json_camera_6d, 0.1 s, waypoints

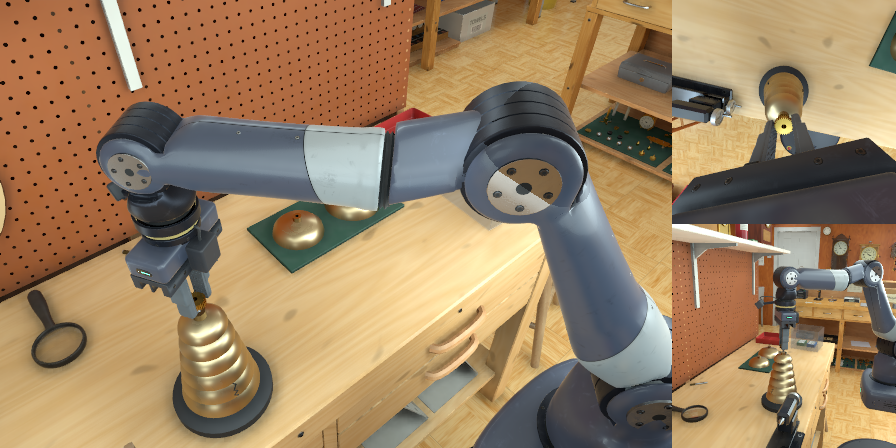R -177 92 634, 2 73 68, 34 -64 69, 24. Base. Camera 715, -2 -74 -67
{"arm": {"position": [-0.177, 0.092, 0.634], "rotation": [-0.939, -0.222, 0.262, 0.343, -0.642, 0.686], "gripper": 0.024}, "base": [0.000, 0.000, 0.000]}

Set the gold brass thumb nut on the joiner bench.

{"arm": {"position": [-0.176, 0.081, 0.627], "rotation": [-0.936, -0.230, 0.268, 0.353, -0.637, 0.685], "gripper": 0.015}, "base": [0.000, 0.000, 0.000]}
